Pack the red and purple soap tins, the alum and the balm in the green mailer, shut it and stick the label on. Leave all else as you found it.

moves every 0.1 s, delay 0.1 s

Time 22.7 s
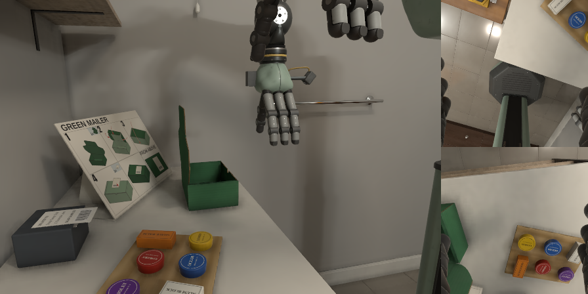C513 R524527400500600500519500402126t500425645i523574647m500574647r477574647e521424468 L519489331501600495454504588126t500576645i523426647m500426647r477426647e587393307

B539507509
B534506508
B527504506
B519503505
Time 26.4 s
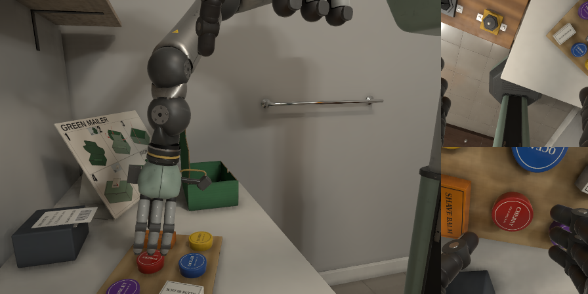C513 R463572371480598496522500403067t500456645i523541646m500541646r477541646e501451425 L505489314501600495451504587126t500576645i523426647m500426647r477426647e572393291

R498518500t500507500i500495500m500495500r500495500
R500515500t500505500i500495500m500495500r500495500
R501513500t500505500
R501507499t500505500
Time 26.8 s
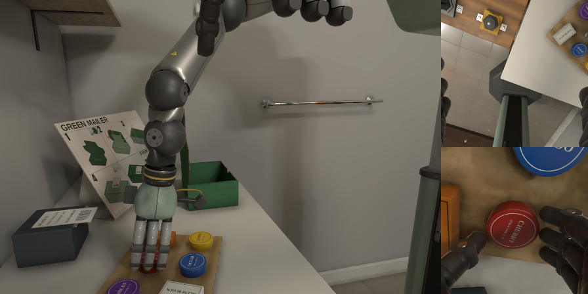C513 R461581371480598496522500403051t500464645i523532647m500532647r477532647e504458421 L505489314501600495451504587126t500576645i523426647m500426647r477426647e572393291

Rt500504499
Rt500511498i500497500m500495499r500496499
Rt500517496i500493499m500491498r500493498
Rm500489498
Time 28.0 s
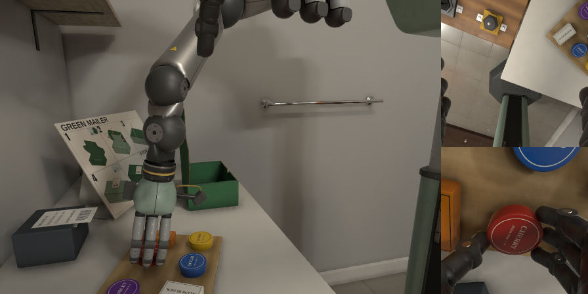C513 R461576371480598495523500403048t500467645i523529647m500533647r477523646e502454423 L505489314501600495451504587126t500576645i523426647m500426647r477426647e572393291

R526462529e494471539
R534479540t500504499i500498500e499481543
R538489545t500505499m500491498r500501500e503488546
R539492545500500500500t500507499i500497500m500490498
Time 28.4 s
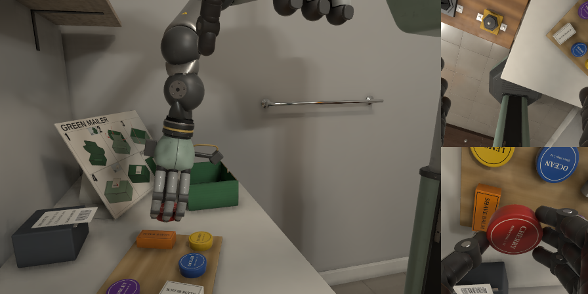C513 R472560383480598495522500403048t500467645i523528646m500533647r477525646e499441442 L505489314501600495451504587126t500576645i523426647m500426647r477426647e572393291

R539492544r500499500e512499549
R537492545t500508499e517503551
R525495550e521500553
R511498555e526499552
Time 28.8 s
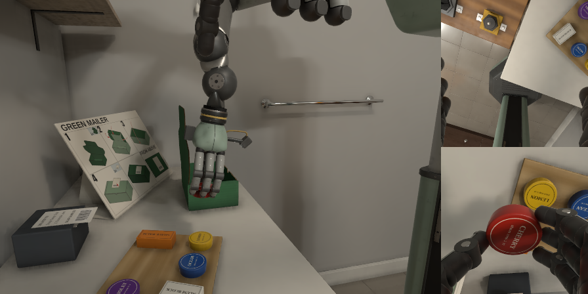C513 R488557403480598495522500402048t500467645i523528647m500532647r477525646e504439465 L505489314501600495451504587126t500576645i523426647m500426647r477426647e572393291

R499500557t500507498m500492498r500501500e531501551
R490501557t500506499i500498499m500493499e531498544
R488502558
R490501558m500491498
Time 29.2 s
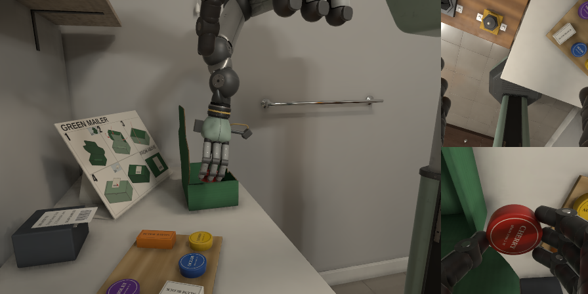C513 R489557428480598495522500402048t500467645i523528647m500532647r477525646e518438488 L505489315501600495451504587126t500576645i523426647m500426647r477426647e572393291

R492501558t500507499
R491501558i500497500r500499500
R490502556t500508499
R488502553
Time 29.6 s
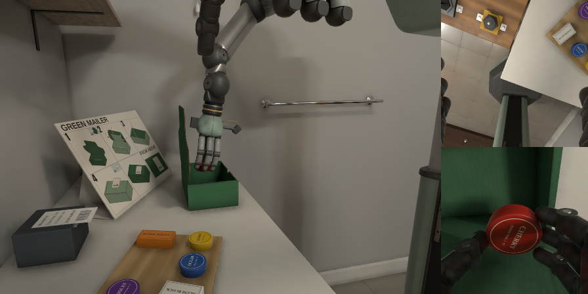C513 R484558454480598495522500403048t500466645i523528646m500532647r477525646e532436502 L505489314501600495451504587126t500576645i523426647m500426647r477426647e572393291

R489501541500500501500
R492501529
R496500514t500507499m500493499r500501500
Rt500506499i500498500
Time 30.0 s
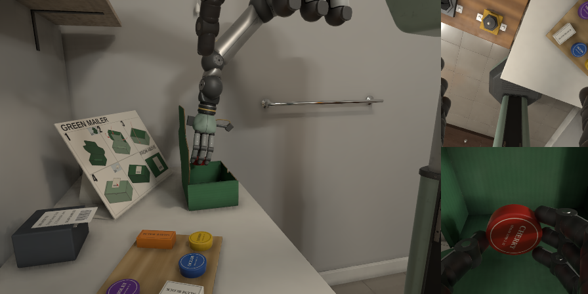C513 R479559473480598495523500403048t500467645i523528647m500532647r477525646e538435507 L505489315501600495451504587126t500576645i523426647m500426647r477426647e572393291

R501498499
Rm500491498
R501501500i500498499
R501514500
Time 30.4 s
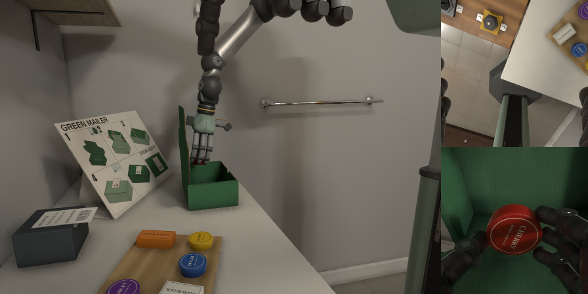C513 R479559474480598495522500403048t500467645i523528647m500532647r477525646e539435507 L505489314501600495451504587126t500576645i523426647m500426647r477426647e572393291

R502529499m500492499
R502537499
R502538499t500507499m500491499
R502532499500500500500
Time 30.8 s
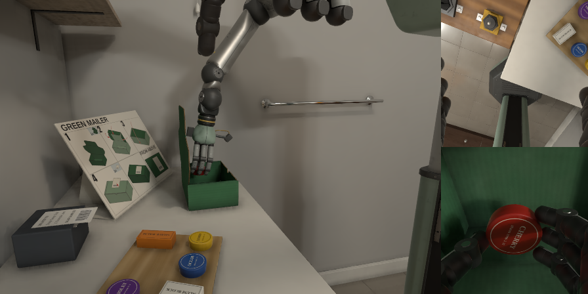C513 R479570474480598495523500403048t500466645i523528646m500532647r477525646e532439502 L505489314501600495451504587126t500576645i523426647m500426647r477426647e572393291

R502522499m500491498
R503515500
R503512500
R502506500
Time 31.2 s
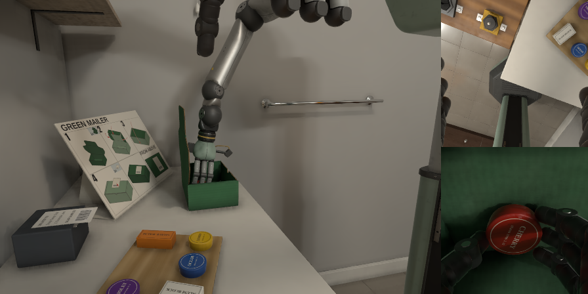C513 R479583474480598495523500403048t500466645i523528646m500532647r477525646e526446495 L505489314501600495451504587126t500576645i523426647m500426647r477426647e572393291

hold
hold
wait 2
R500499500
hold
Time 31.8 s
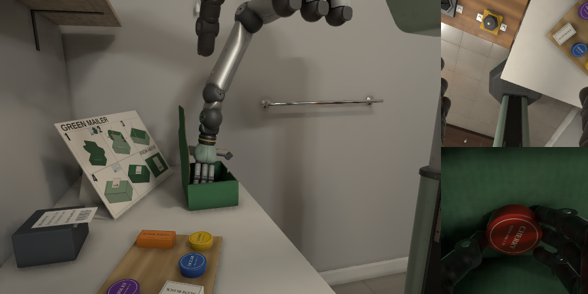C513 R479584474480598495523500403048t500466645i523528646m500532647r477525646e526446495 L505489314501600495451504587126t500576645i523426647m500426647r477426647e572393291

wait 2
Rt500504499i500499500m500496499
R501498500t500499500i500499500m500499500
Ri500501500m500501500r500501500
R501497500t500499500i500501500
Ri500502500m500501500r500502500
R502494500t500499500i500502500m500501500r500502500
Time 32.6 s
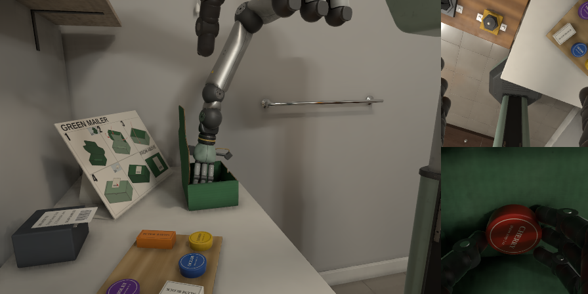C513 R479584475480598495523500403051t500465645i523529646m500533647r477526646e526446495 L505489314501600495451504587126t500576645i523426647m500426647r477426647e572393291

R502480499t500495500i500505500m500505500r500506500
R501463498t500492500i500510500m500508500r500512500
R502450493t500490500i500512501m500510500r500515501
R505446484t500489500i500513501m500511500r500515501
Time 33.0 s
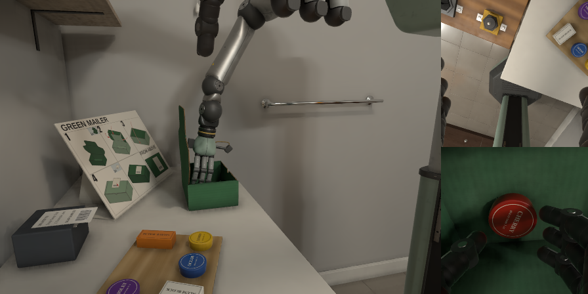C513 R479575474480598496523500403059t500461645i523534646m500537647r477532646e530441500 L505489314501600495451504587126t500576645i523426647m500426647r477426647e572393291

R509460465t500490500i500511500m500509500r500512500
R513479448t500494500
R514492439
R514496438
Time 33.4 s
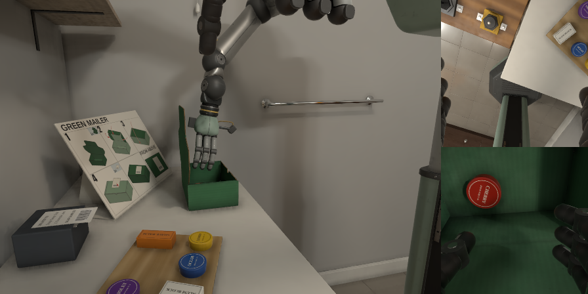C513 R482559460480598495522500403080t500451645i523547647m500548647r477547647e534436504 L506489315501600495451504587126t500576645i523426647m500426647r477426647e572393291

R515496438
R516495440e468509467
R517495439
R515495440
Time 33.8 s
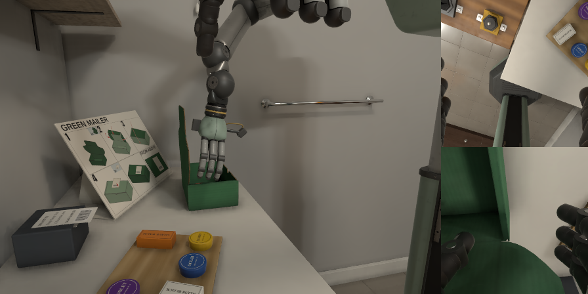C513 R489557429480598495522500403082t500450645i523549647m500549647r477549646e518441488 L505489314501600495451505587126t500576645i523426647m500426647r477426647e572393291

R510497439
R502499438
R489502440e474510441
R478505443e479509440
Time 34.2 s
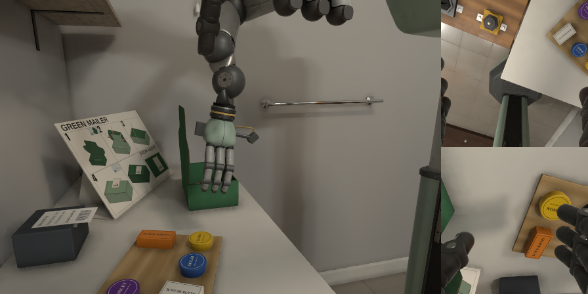C513 R491556406480598495522500403082t500450645i523549647m500549647r477549646e508445472 L505489314501600495451504587126t500576645i523426647m500426647r477426647e572393291

R472506446e484507442
R471507448
R471506446
R473506445500500500500
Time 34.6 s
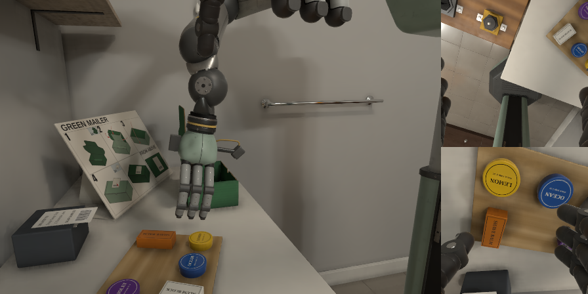C513 R479560381480598495522500403082t500450645i523549647m500549647r477549646e501449447 L505489314501600495451504587126t500576645i523426647m500426647r477426647e572393291

R472506446
R471506450
R475505461
R482503474
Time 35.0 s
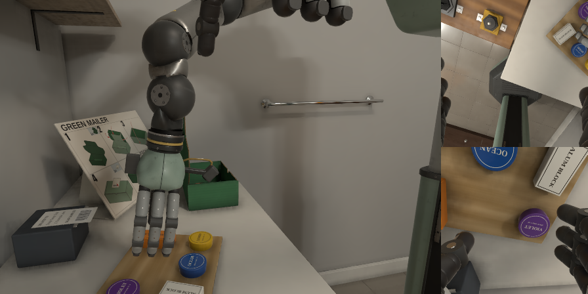C513 R466563358481598496522500403082t500450645i523549647m500549647r477549646e502454421 L505489314501600495451504587126t500576645i523426647m500426647r477426647e572393291

R491501488
hold
hold
hold
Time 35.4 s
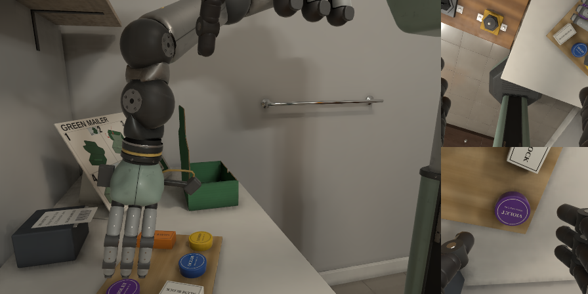C513 R460564350480598496522500403082t500450645i523549647m500549647r477549646e505456411 L505489314501600495451504587126t500576645i523426647m500426647r477426647e572393291

hold
hold
R495515499t500505499i500497500m500497500r500496500
R489531498t500508499i500493500m500494500r500493500
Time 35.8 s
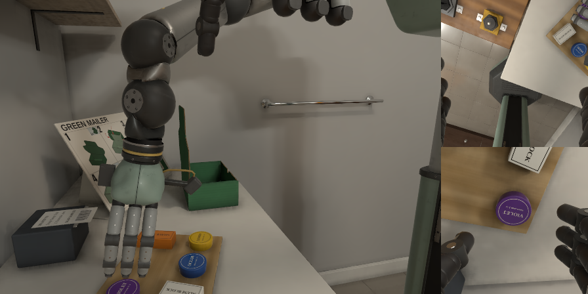C513 R460564350480598495522500403082t500450645i523549647m500549647r477549646e505456411 L505489314501600495451504587126t500576645i523426647m500426647r477426647e572393291

R491534497t500511500i500490500m500491500r500490500
R494529498500500500500t500509500i500489500m500489500r500489500
R498522501t500507500i500489500m500488500r500488500e534525459
R500513501t500508500i500489500m500488500r500490500e531519468
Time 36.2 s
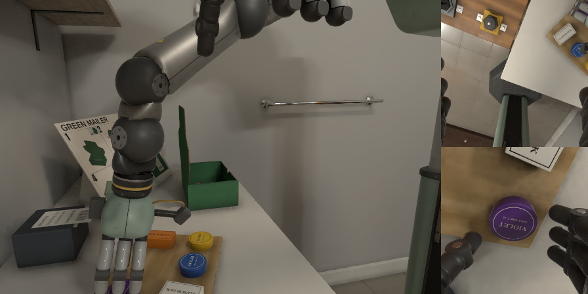C513 R455578349480598496523500403064t500459645i523540647m500541647r477539646e515466397 L505489314501600495451504587126t500576645i523426647m500426647r477426647e572393291

R501509501499501501500t500504500i500495500m500495500r500495500e523515481
R502505501500501501500t500505500i500496500m500495500r500496500e513510492
Ri500500501r500499500
Rt500510498i500497500m500494499r500496499
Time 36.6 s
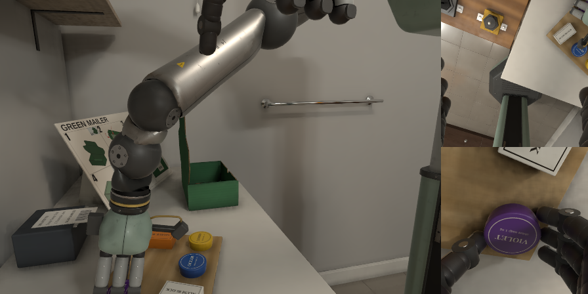C513 R454582348480598495523499403050t500464645i523530646m500532647r477531646e524472388 L506489314501600495451504587126t500576645i523426647m500426647r477426647e572393291

Rt500516496i500493500m500491498r500493499
Rt500517496i500493500m500490498
Ri500492500m500487497r500494499
Rt500513497
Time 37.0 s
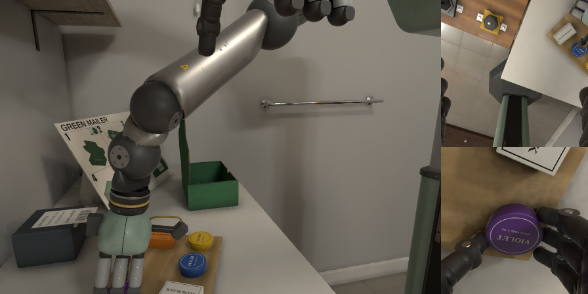C513 R454582348481598495523499403047t500468644i523529645m500532647r477525646e524472388 L505489314501600495451504587126t500576645i523426647m500426647r477426647e572393291

Rt500511498i500493500m500490498r500499500
Rt500508498i500495500m500491498r500502500
R503499506t500507499
R503492506i500496501m500492499r500502501e484488511
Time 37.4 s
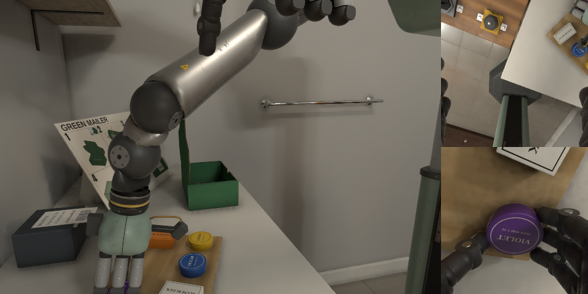C513 R454582348481598494523499403047t500468645i523529645m500532647r477523645e524472388 L506489314501600495451504587126t500576645i523426647m500426647r477426647e572393291

R502483504501500501500t500506499i500495500m500490498r500502501e478483517
R502477501t500507499
R503477501i500496499m500491498
R506475506t500506499
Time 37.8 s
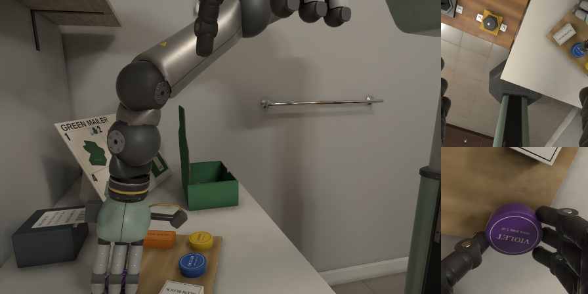C513 R454575349480598496522500403047t500467645i523529646m500532647r477525646e513463398 L505489314501600495451504587126t500576645i523426647m500426647r477426647e572393291

R510469512m500492499e479483538
R512465516i500497500e481485544
R517472528500499500500e484488550
R524484543e487490556
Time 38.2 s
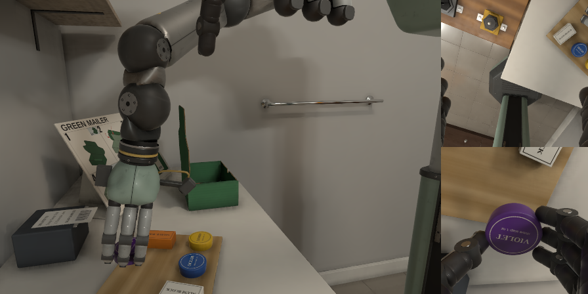C513 R460563357479598496523500403047t500467645i523529647m500532647r477525646e503455419 L505489314501600495451504587126t500576645i523426647m500426647r477426647e572393291

R528492553
R530495555
R532495554500499500500t500506499r500501500
R533493553
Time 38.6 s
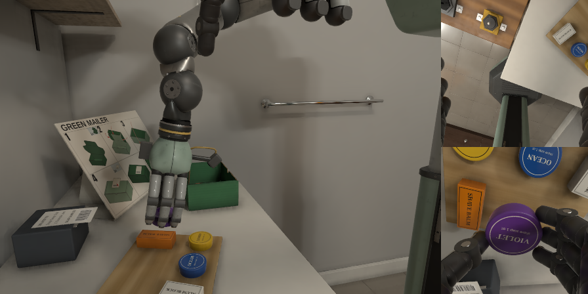C513 R471560377479598495523500403047t500467645i523529647m500532647r477525646e501453440 L505489314501600495451504587126t500576645i523426647m500426647r477426647e572393291

R533493552500499499500
R534494550e513489549
R531495553
R522496555500499500500
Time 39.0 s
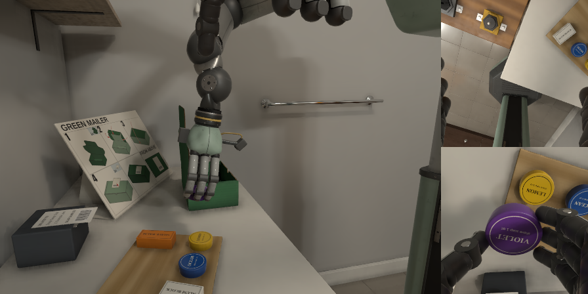C513 R485558401480598495524500403047t500467645i523529647m500532647r477526646e506449465 L505489314501600495451504587126t500576645i523426647m500426647r477426647e572393291

R512499559
R501500560
R494501560
R493501560
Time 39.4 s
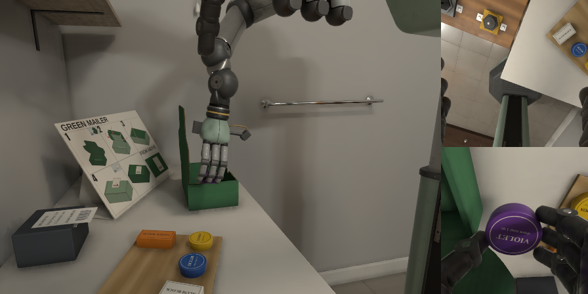C513 R488558427480598495525500403047t500467645i523529647m500532647r477526646e518444487 L505489315501600495451504587126t500576645i523426647m500426647r477426647e572393291

R493500561500501500500
R492499561500502500500
R490500559
R486501558501501500500
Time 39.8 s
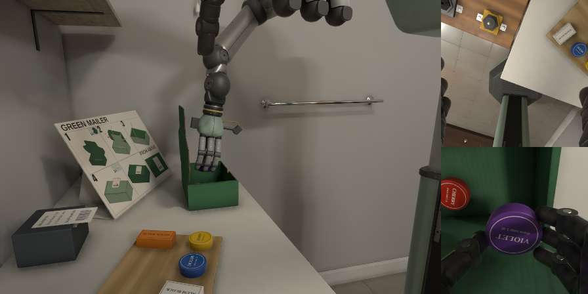C513 R485558454480598495523500403047t500467645i523529647m500532647r477526646e532438502 L505489314501600495451504587126t500576645i523426647m500426647r477426647e572393291

R487501549
R490501536
R494500522
R499499507500501501500
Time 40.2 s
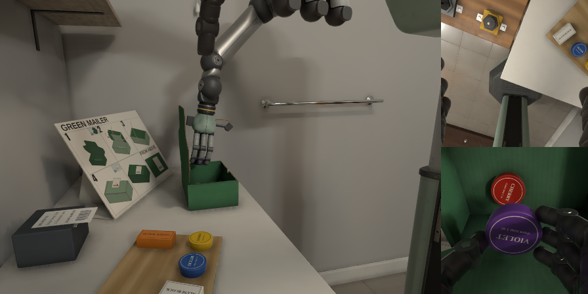C513 R479559474480598496523500403047t500467645i523529647m500532647r477526646e538435507 L505489314501600495451504587126t500576645i523426647m500426647r477426647e572393291

hold
hold
hold
R501499500
R501502500
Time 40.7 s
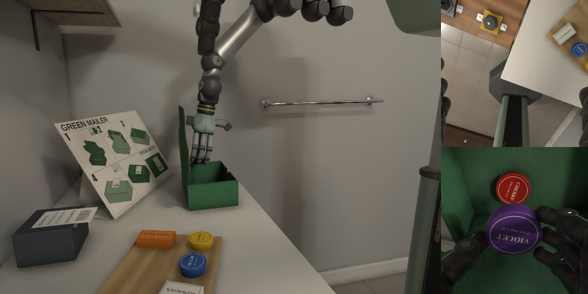C513 R479559474480598496522500402047t500467645i523529647m500532647r477526646e539435507 L505489314501600495451504587126t500576645i523426647m500426647r477426647e572393291

R501514499
R501525499
R502530499
R502530499e482513485
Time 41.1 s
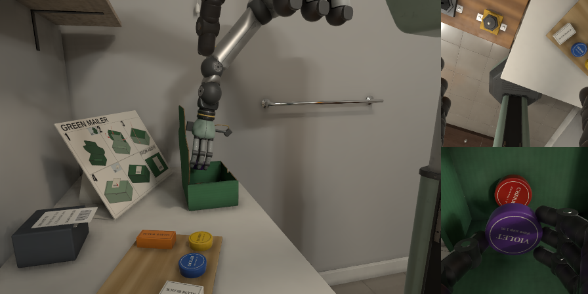C513 R479565474480598496522500402047t500467645i523529647m500532647r477526646e535438505 L505489314501600495451504587126t500576645i523426647m500426647r477426647e572393291

R502523499
R500515500
R503512501
R502509499
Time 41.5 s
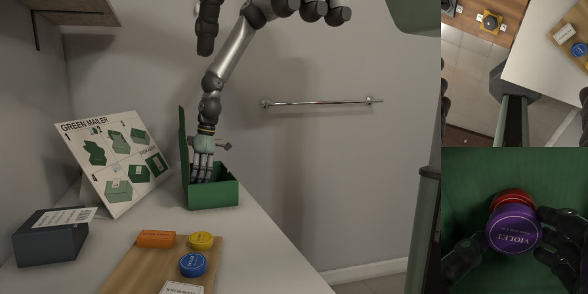C513 R479577475480598496522501403047t500467645i523529647m500532647r477526646e530442500 L505489314501600495451504587126t500576645i523426647m500426647r477426647e572393291

hold
R501500500
hold
hold
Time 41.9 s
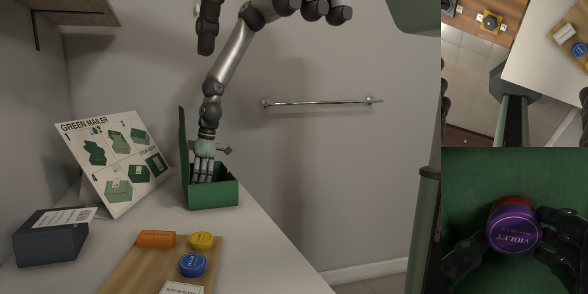C513 R479579475479598496522501403047t500467645i523529647m500532647r477526646e529444498 L505489314501600495451504587126t500576645i523426647m500426647r477426647e572393291

Rt500504499m500495499
R502498499t500501500i500499500m500498500
R502497500t500499500i500501500m500501500
Rr500501500
R501497500t500499500i500501500m500501500r500502500
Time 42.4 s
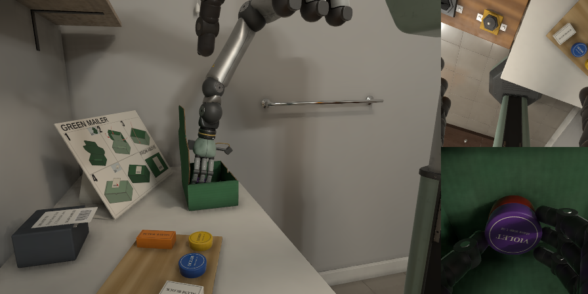C513 R479579475479598496522501403049t500465645i523529647m500532647r477526646e529444499 L505489314501600495451504587126t500576645i523426647m500426647r477426647e572393291

R501494499t500499500i500502500m500501500
R501481499t500497500i500504500m500503500r500504500
R501466498t500493500i500509500m500507500r500510500
R505455488500501499500t500491500i500511500m500509500r500513501
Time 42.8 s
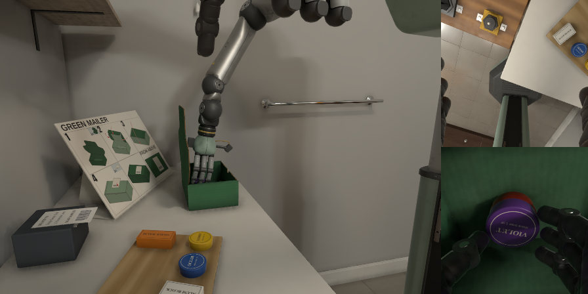C513 R479575474479598496522500403052t500464645i523531647m500534647r477528646e531442500 L505489314501600495451504587126t500576645i523426647m500426647r477426647e572393291

R509454475t500493500
R512468459500503498500t500497500m500503499r500506500
R514484447500506497500t500499500
R514494441500506497500
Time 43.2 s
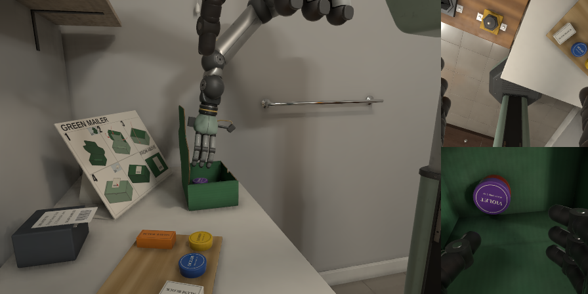C513 R482558464481598496519500402067t500457645i523541647m500542647r477540647e536436505 L506489315501600495451504587126t500576645i523426647m500426647r477426647e572393291

R515498440500506497500r500501500
R516498441500506497500e467510468
R518497441500506497500
R518496442500505497500
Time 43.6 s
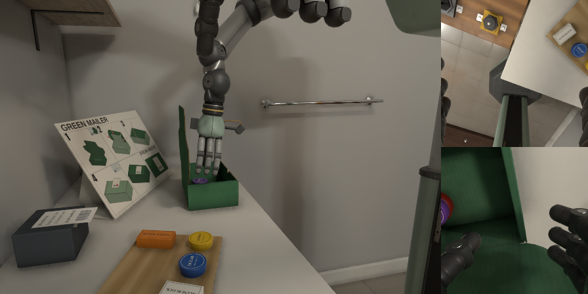C513 R488557438485599497510499401067t500457645i523542647m500542646r477541647e524440495 L505489314501600495451505587126t500576645i523426647m500426647r477426647e572393291

R518497442500505497500
R514498442500506497500
R509500441500506497500e472511446
R500502440500507497500
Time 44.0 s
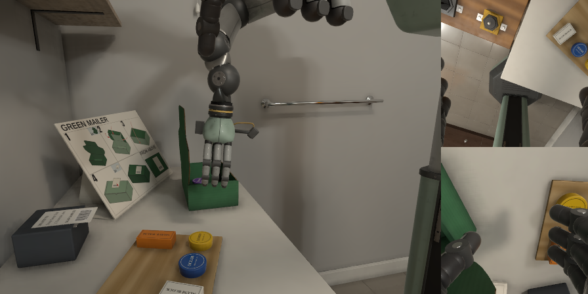C513 R495556409490599498500498400067t500457645i523542647m500542646r477542647e508447470 L505489314501600495451504587126t500576645i523426647m500426647r477426647e572393291

R492505441500507497500
R489507442500506497500
R488507442500506497500
R487507442500507497500
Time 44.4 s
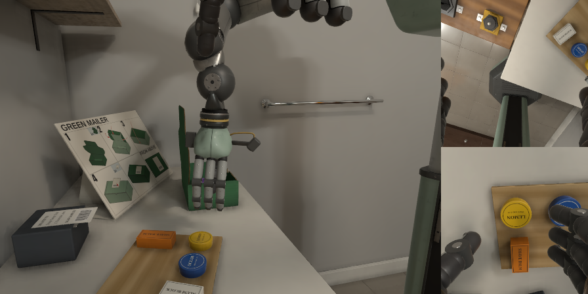C513 R492559386494600499491499400067t500457645i523542647m500542646r477542647e502451451 L505489314501600495451504587126t500576645i523426647m500426647r477426647e572393291

R487507442500507497500
R486507443500506498500
R485508447500506498500
R487506457500505498500
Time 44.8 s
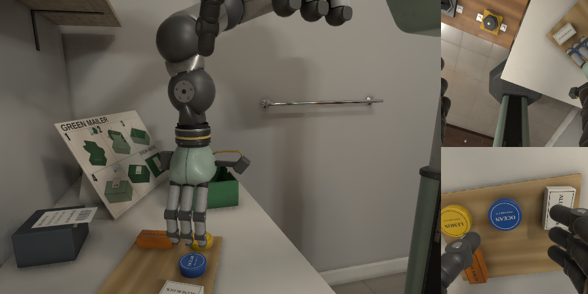C513 R485562361498600500481500402067t500457645i523542647m500542646r477542647e503457424 L505489314501600495451504587126t500576645i523426647m500426647r477426647e572393291

R491504471500503499500
R496501486500502501500
R500499497
hold
